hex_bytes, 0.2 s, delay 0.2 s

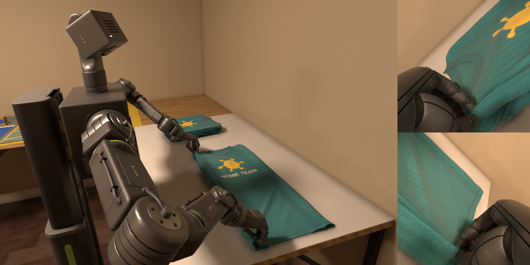R 140 566 588, 16 99 6, 94 -17 31, 0, tips 9 37 101, 15 48 105, 2 49 106, -11 42 103, -23 43 92. L -50 566 1174, 16 99 5, -93 17 -32, 1, tips 17 -37 102, 21 -50 106, 4 -49 106, -10 -42 102, -24 -44 92. Base. Camera 601, -2 37 93, 100 5 0

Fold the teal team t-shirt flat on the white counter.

7FA79B819800800800FFF8008008008008008008008008008008008008008008007FB85F824800800800FFF800800800800800800800800800800800800800800800800800800
